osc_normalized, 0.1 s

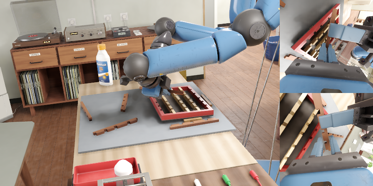R 522 -123 104, 45 40 -79, 59 53 61, 27. L 491 -73 102, -59 -53 -61, -46 -41 79, 8. Base. Camera 884 856 499, -29 -88 -37, -94 34 -8

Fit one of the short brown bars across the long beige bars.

[0.000, 0.000, 0.000, 0.000, 0.000, 0.000, 0.31, 0.000, 0.000, 0.000, 0.000, 0.000, 0.000, 1.00, 0.000, 0.000, 0.000]
